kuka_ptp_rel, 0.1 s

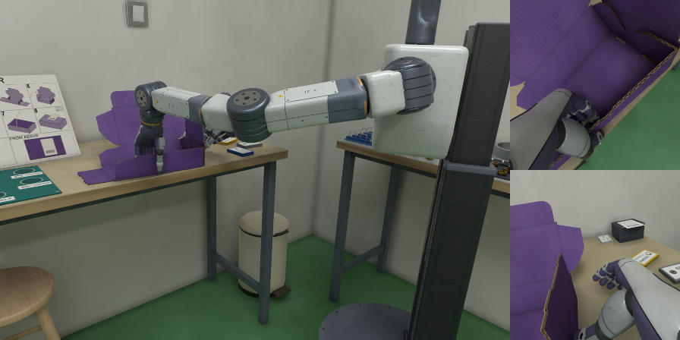R joints 66 9 -81 86 2 -98 144, 668 8 880, 70 24 -67, 46 -88 16, 81, tips 15 -4 124, 21 92 126, 4 92 126, -13 92 122, -28 94 107. L joints 75 19 -61 40 70 -79 -26, 712 209 835, -25 23 -94, -70 63 34, 0, tips 16 -40 122, 21 -54 121, 5 -54 121, -13 -59 120, -28 -59 109. Torso joints 612. Camera 89 1115 1186, 32 -90 -31, -94 -34 3

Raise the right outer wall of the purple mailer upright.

R: PTP_REL {A1 -0.65, A2 1.30, A3 1.29, A4 0.99, A5 0.89, A6 2.22, A7 0.30}
R: GRIP(91.2)
R: SET_index({index_x 0.0, index_y 1.2, index_z 0.0})
R: SET_middle({middle_x 0.0, middle_y 2.1, middle_z 0.0})
R: SET_ring({ring_x 0.0, ring_y 1.1, ring_z 0.1})
L: GRIP(0.1)
